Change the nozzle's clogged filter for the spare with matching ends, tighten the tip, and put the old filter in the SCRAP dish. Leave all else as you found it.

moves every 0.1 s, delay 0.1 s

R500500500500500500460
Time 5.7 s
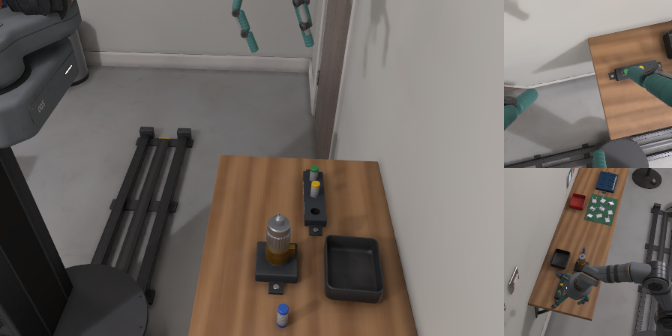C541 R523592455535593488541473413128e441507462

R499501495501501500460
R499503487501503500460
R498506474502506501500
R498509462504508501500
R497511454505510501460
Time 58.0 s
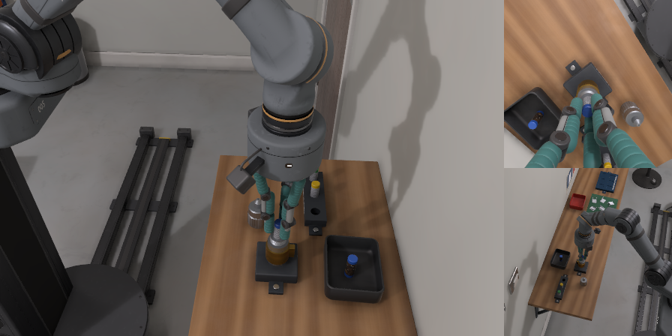C541 R515630370500600500400500497015e471523390

R500506500
R500504500
hold
R500500500
hold
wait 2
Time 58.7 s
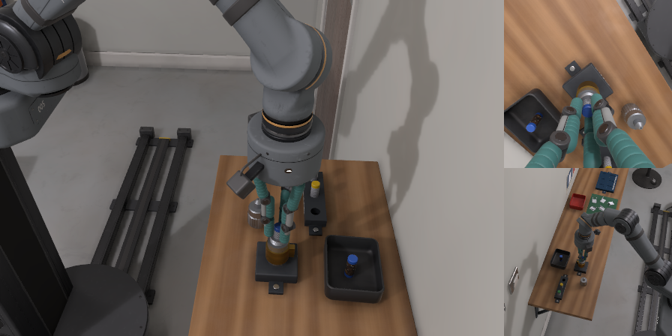C541 R515631370500600500400500497015e472523390

hold
hold
R500500500500500500515
hold
hold
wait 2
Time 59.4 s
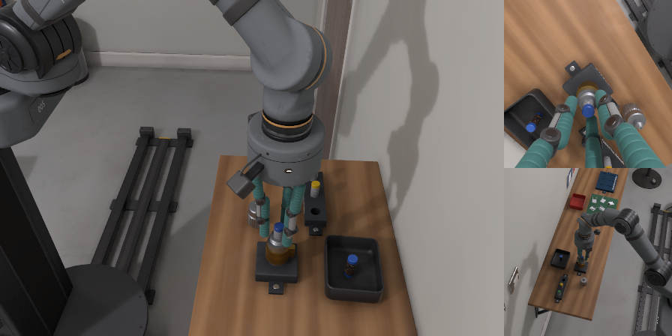C541 R515631370500600500400500497030e472523390

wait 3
R500492500500500500524
R500482501
R499475504500499500500
R497474510500497500500
R494482522500494500500
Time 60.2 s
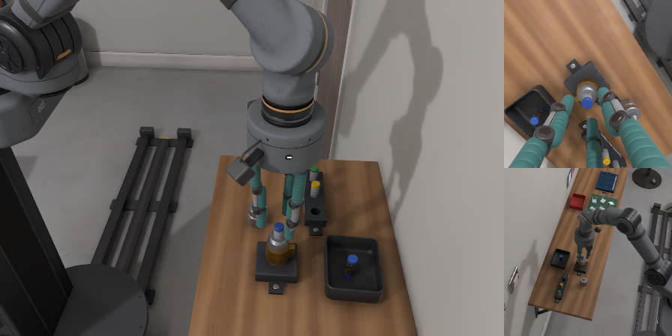C541 R515623372500600500400500496047e468519393

R490493535500490500500
R487501544500487501500
R487506545500486501500
R490516535500490500500
R493526522501494500500
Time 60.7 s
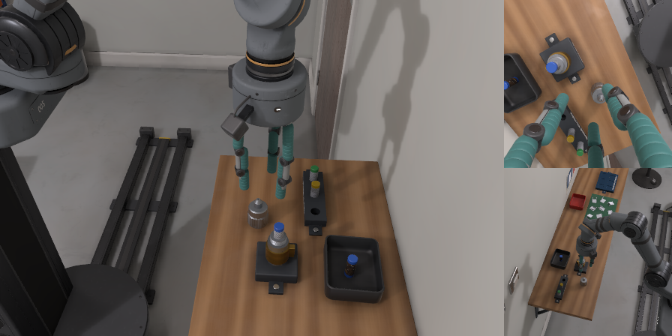C541 R509622392500600500403500475054e464513405

R496527510
R499521503
R500511500500500500500
R499503500
hold
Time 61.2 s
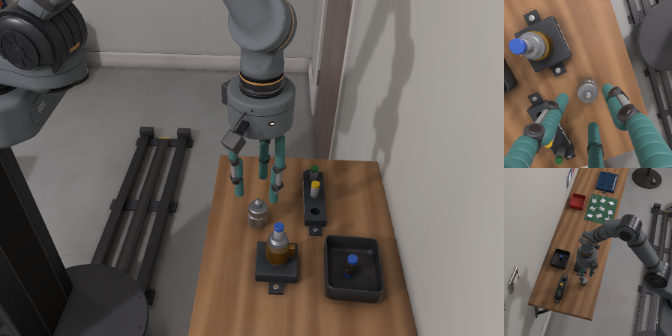C541 R508633396500600500404500472054e469516405

hold
R500506499
R500514499
R500523499
R500528500
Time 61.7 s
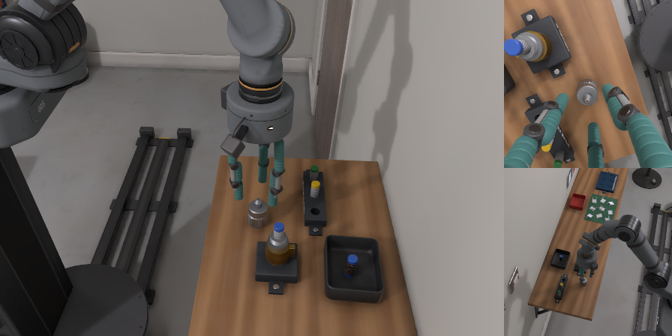C541 R508637396500600500404500472054e472519404

R500526500
R500520500
R500516500
R500513500
R500507500
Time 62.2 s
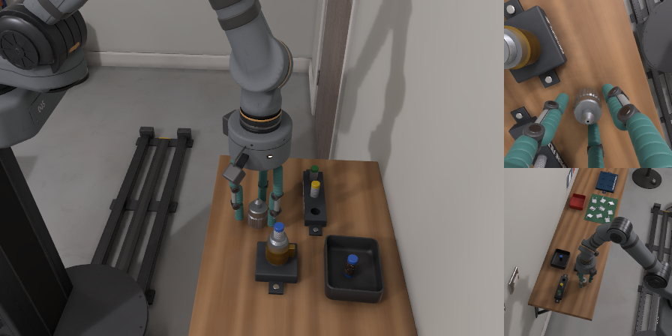C541 R508649396500600500404500472054e478525403

hold
hold
R500500500500500500460
R500500500500500500460
R500500500500500500460
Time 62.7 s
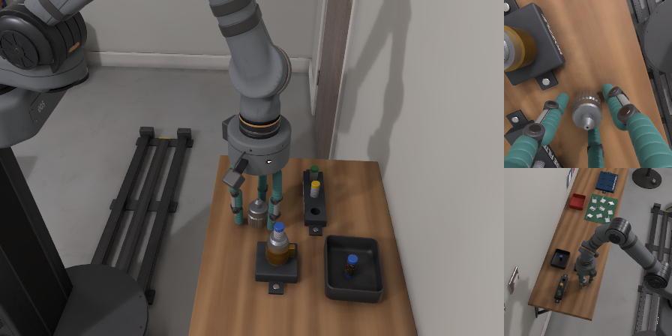C541 R508650396500600500404500472053e478526403

R500500500500500500460
R500500500500500500460
R500500500500500500463
hold
hold
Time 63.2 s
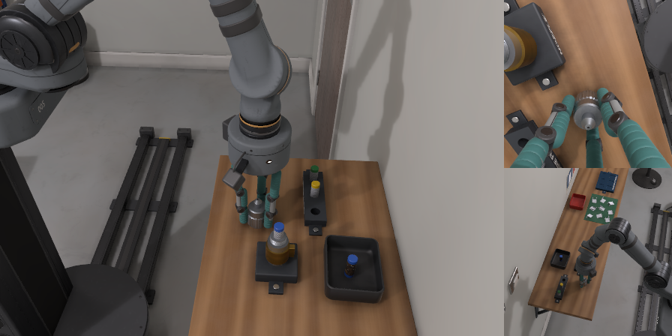C541 R508650396500600500404500472036e478526403

hold
hold
R500492500
R500481500
R500468500
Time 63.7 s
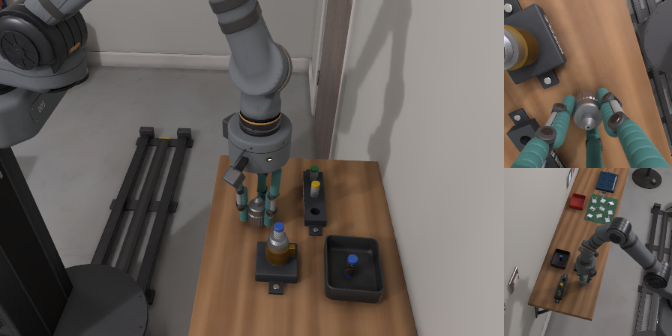C541 R508646396500600500404500472036e476523403

R500457500
R501451499
R502450496
R505458486500499501500
R508470474500497501500
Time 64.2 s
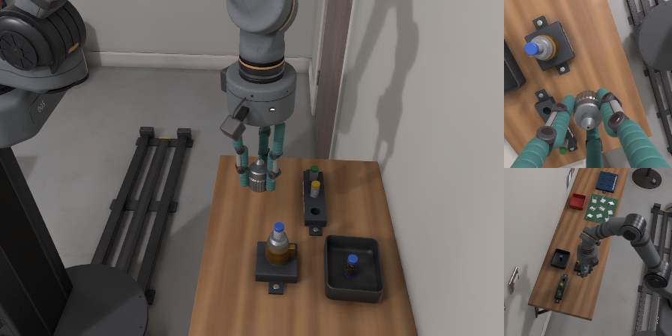C541 R508621393500600500404500471036e463512405

R512485461501495500500
R514495454501495499500
R512502458500496499500
R510506468499496499500
R506509483
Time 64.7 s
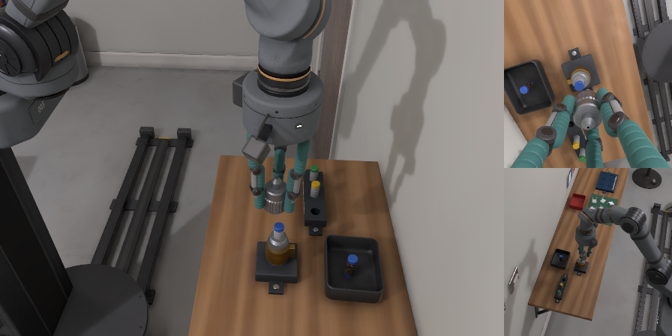C541 R515619372500600501407500463036e467518392

R503511493
R501507498
hold
hold
hold
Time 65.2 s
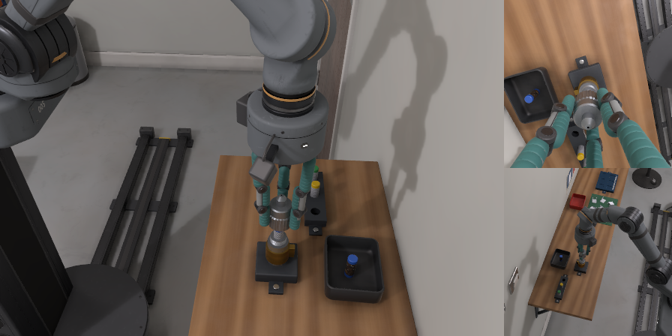C541 R515622370500600500407500463036e468520390

R499506501
R499512501
R500514501
R500513501
R500511500
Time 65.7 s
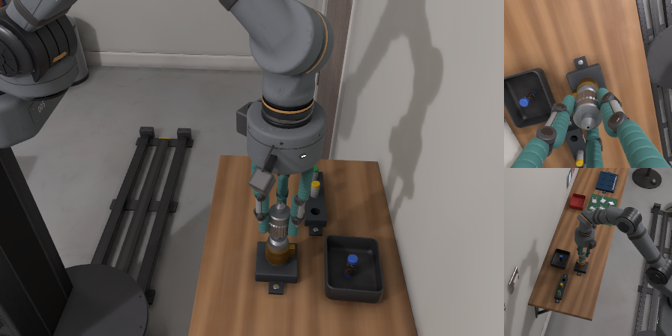C541 R515628371500600500407500463036e470522390

R500508500500500500500
R499506500
R499505500
hold
R500501501
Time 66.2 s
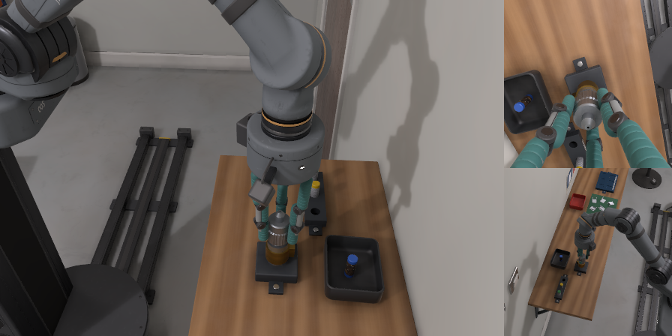C541 R515631371500600500407500463036e471523389

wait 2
R500501501500522500500
R500501501500544501500
R500501501500551501500
R500501501500552501500
R500501501500552501500
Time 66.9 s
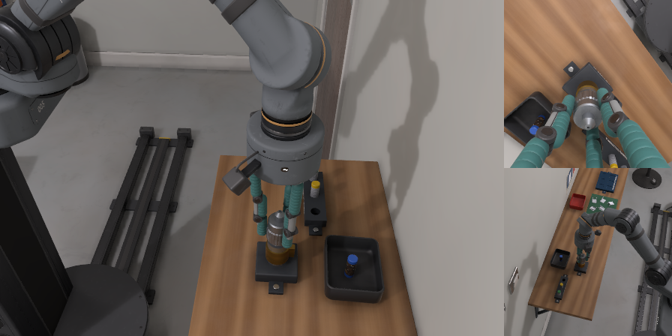C541 R515631371500600500403500524036e472523391

R500501501500552501500
R500501501500552501500
R500501501500552501500
R500501501500551501500
R500501501500551501500
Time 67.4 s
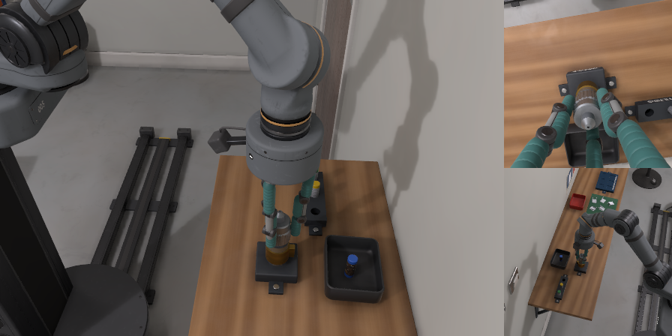C541 R515631371501600500467500594036e472523393

R500501501501552501500
R500501501501552501500
R500501501501552501500
R500501501501552501500
R500501501501552501500
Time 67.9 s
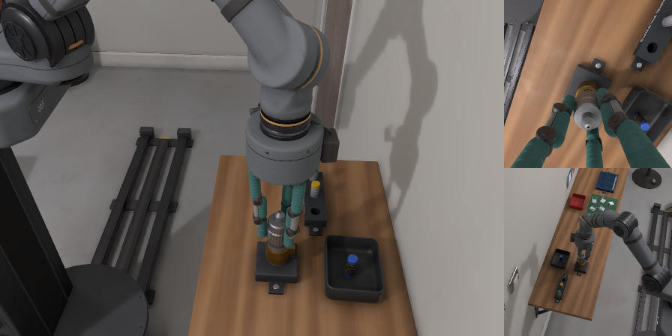C541 R515631371501600500560500580036e473524395

R500501501501552501500
R500501501501552501500
R500501501501552501500
R500501501501552501500e502507506
R500501501501551501500
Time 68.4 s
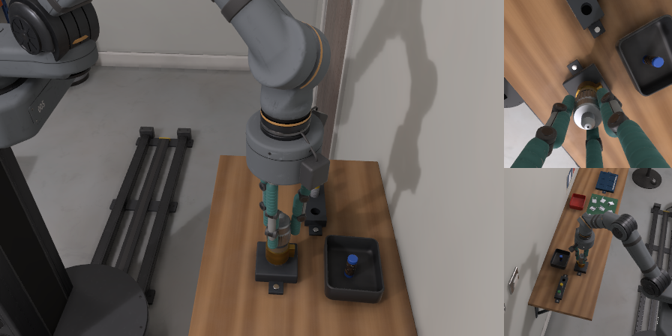C541 R515631370500600500600500493036e473526398

R500501501501552501500
R500501501500552501500
R500501501500552501500
R500501501500552500500
R500501501500552501500
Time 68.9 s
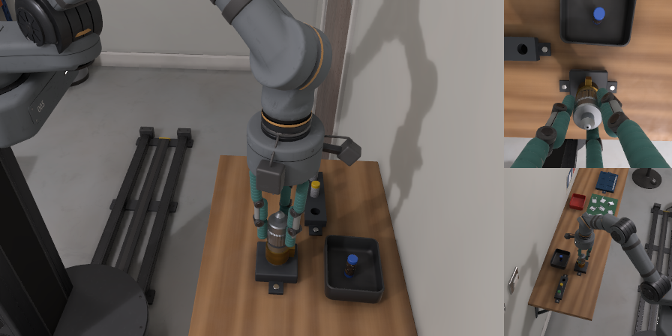C541 R515631370500600500549500413036e473528400

R500501501500548501500
R500501501500530500500
hold
hold
hold
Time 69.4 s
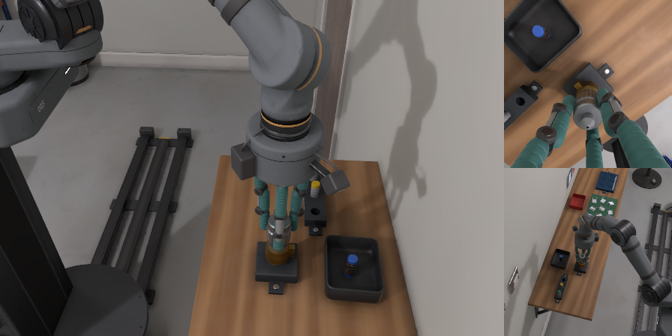C541 R515631370500600500495500400036e473529401

R500500500500500500500
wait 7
R500501500500499500511
R500501501500495500500
R500501501500477500500
R500501500500458500500
R500500499500449500500
